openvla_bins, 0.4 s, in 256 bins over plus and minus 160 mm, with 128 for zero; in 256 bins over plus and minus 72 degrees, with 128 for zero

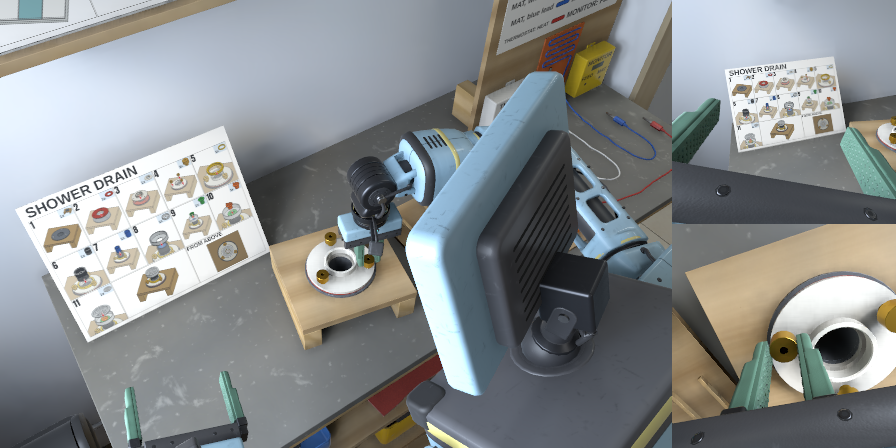R 64 65 1188, 1 65 76, -95 24 -19, 24. L -203 216 779, -36 -66 66, 90 -6 43, 110. Base. Camera 1910, -1 -65 -76

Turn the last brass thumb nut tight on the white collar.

128 127 129 129 183 192 0 128 128 128 128 128 128 255 128 128 128
